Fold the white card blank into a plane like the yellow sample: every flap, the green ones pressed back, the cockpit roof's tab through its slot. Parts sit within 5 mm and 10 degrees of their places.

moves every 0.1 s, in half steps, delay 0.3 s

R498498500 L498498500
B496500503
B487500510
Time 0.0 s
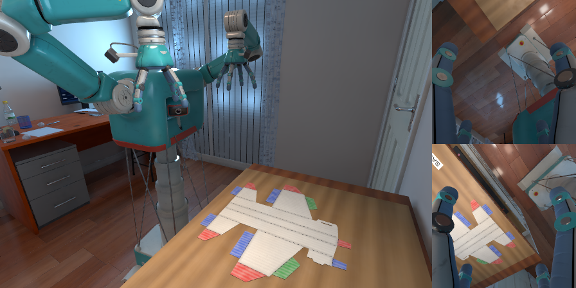C520 R466525383500600500539500592126t500427623i572500623m500572623r428500623e396481370 L520523463500600500460500408126t500573623i573500623m500427623r427500623e542489529

B474500520
R492494505 L492494505 B462499529
R494496506 L492494505 B452500538
B444500545
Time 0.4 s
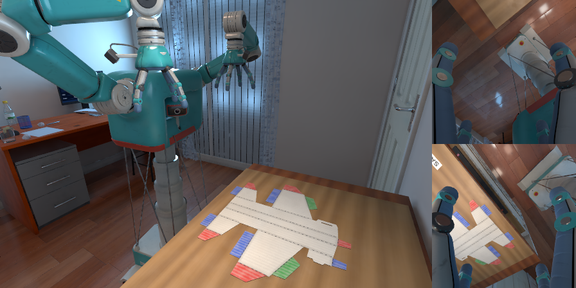C520 R464525385499600500537500593126t500427623i572500623m500572623r428500623e393481371 L516524467500600500463500407126t500573623i573500623m500427623r427500623e536489533

B439500552
R498496500 B436500557
L498498502 B438501559
R502498500 B441501562
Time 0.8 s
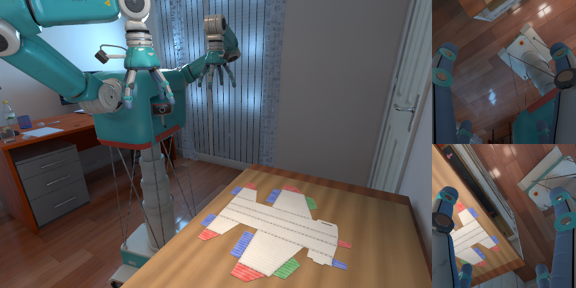C520 R452525396499600500528500596126t500427623i572500623m500572623r428500623e384481374 L496523482500600500472500404126t500573623i573500623m500427623r427500623e510489550

B448501560
B456501556
B468502548
B481502539
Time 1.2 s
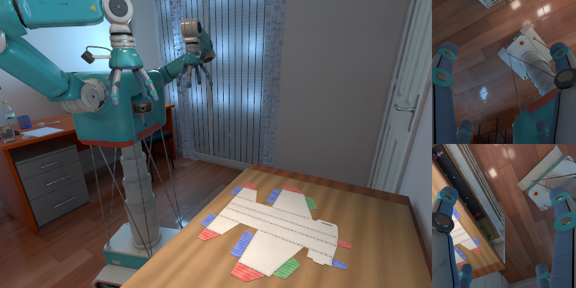C520 R439524406499600500518500598126t500427623i572500623m500572623r428500623e374481378 L474523497500600500482500402126t500573623i573500623m500427623r427500623e480489566

B493502526
R504500498 L504498498 B499502509
R498500496 B501502493
B501502480
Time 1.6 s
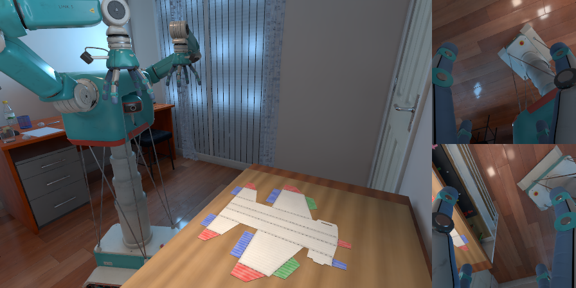C520 R438524413500600500510500600126t500427623i572500623m500572623r428500623e375481379 L465523506500600500490500401126t500573623i573500623m500427623r427500623e466489574

B501502467
R496496500 L498498498 B501501458
R498498498 B502500451
B502499445
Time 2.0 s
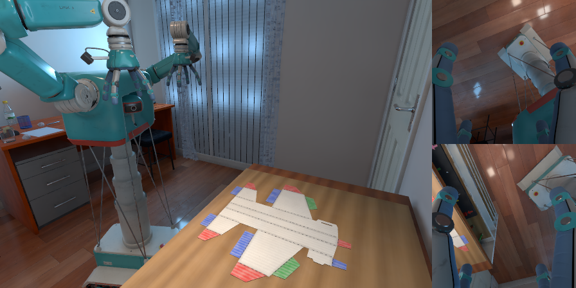C520 R433525410499600500514500599126t500427623i572500623m500572623r428500623e369481379 L465523502500600500486500401126t500573623i573500623m500427623r427500623e469489571

B501498440
R498498500 B501496436
L498498500 B502494431
B502493426
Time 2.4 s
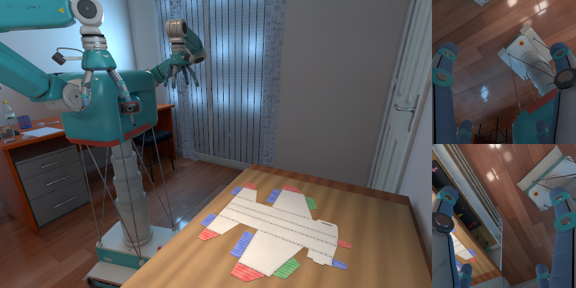C520 R418525404499600500529500596126t500427623i572500623m500572623r428500623e350482383 L463523490500600500471500404126t500573623i573500623m500427623r427500623e477489557

B501491422
R498496502 B501489423
B501486421
L498498498 B501484422
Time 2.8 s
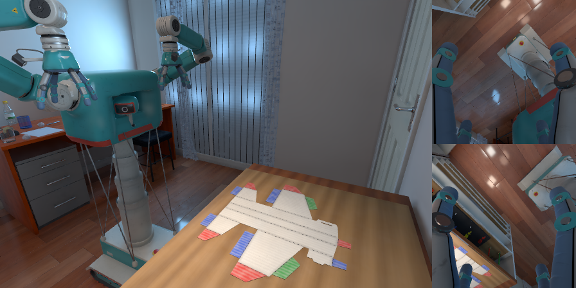C520 R394525399499600500549500587126t500427623i572500623m500572623r428500623e323482393 L457523473500600500451500413126t500573623i573500623m500427623r427500623e485489536

B501482423
B501479424
R498498500 L500498498 B501477425
B501475424
